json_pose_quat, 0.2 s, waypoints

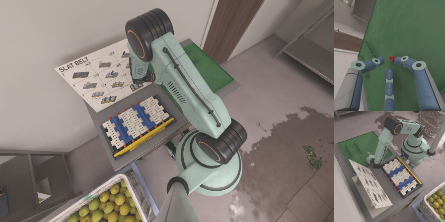R 439 -133 839, -11 -85 -52, 6 52 -85, 27, tips 0 -22 146, 18 11 146, -19 11 147. Base. Head -34 68. Camera 22 178 1481, 32 -21 -92, -55 -83 0
{"arm": {"position": [0.439, -0.133, 0.839], "rotation": [0.030, -0.054, -0.870, 0.489], "gripper": 0.027, "thumb": [0.000, -0.022, 0.146], "index": [0.018, 0.011, 0.146], "middle": [-0.019, 0.011, 0.147]}, "base": [0.000, 0.000, 0.000], "head": [-0.588, 1.181]}

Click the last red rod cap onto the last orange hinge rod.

{"arm": {"position": [0.439, -0.135, 0.850], "rotation": [0.024, -0.058, -0.900, 0.432], "gripper": 0.028, "thumb": [0.000, -0.021, 0.146], "index": [0.019, 0.011, 0.146], "middle": [-0.019, 0.011, 0.146]}, "head": [-0.586, 1.180]}
